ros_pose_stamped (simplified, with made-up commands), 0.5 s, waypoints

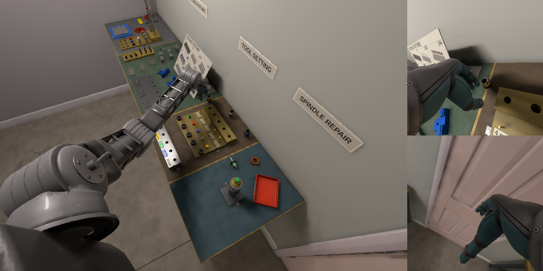R 344 -400 484, 0 0 -100, 100 0 0, 96, tips 15 -12 123, 21 106 124, 4 106 125, -13 107 122. L 519 720 78, 1 -2 -100, -72 -69 1, 30, tips 15 -25 125, 24 -69 126, 6 -69 125, -10 -41 66. Base. Head 63 56. Camera 192 63 784, 25 50 -83, 89 -45 0
right_pose: {position: {x: 0.3444, y: -0.4003, z: 0.4844}, orientation: {x: -0.707, y: -0.707, z: 0.000, w: 0.000}}
right_gripper: {position: 0.0960}
right_thumb: {thumb_x: 0.0150, thumb_y: -0.0120, thumb_z: 0.1231}
right_index: {index_x: 0.0211, index_y: 0.1056, index_z: 0.1242}
right_middle: {middle_x: 0.0039, middle_y: 0.1063, middle_z: 0.1253}
right_ring: {ring_x: -0.0125, ring_y: 0.1067, ring_z: 0.1216}
left_pose: {position: {x: 0.5194, y: 0.7205, z: 0.0778}, orientation: {x: 0.920, y: -0.392, z: 0.006, w: 0.006}}
left_gripper: {position: 0.0299}
left_thumb: {thumb_x: 0.0153, thumb_y: -0.0245, thumb_z: 0.1245}
left_index: {index_x: 0.0240, index_y: -0.0693, index_z: 0.1259}
left_middle: {middle_x: 0.0062, middle_y: -0.0694, middle_z: 0.1253}
left_ring: {ring_x: -0.0103, ring_y: -0.0407, ring_z: 0.0656}
base: {forward: 0.0000, left: 0.0000, turn_left: 0.000}
head: {pan: 1.104, tilt: 0.976}

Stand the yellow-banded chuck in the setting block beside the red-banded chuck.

right_pose: {position: {x: 0.3445, y: -0.4003, z: 0.4847}, orientation: {x: -0.707, y: -0.707, z: 0.000, w: 0.001}}
left_pose: {position: {x: 0.5667, y: 0.7276, z: 0.0683}, orientation: {x: 0.934, y: -0.356, z: 0.002, w: 0.002}}
left_gripper: {position: 0.0303}
left_thumb: {thumb_x: 0.0154, thumb_y: -0.0246, thumb_z: 0.1245}
left_index: {index_x: 0.0232, index_y: -0.0699, index_z: 0.1258}
left_middle: {middle_x: 0.0062, middle_y: -0.0691, middle_z: 0.1245}
left_ring: {ring_x: -0.0104, ring_y: -0.0407, ring_z: 0.0657}
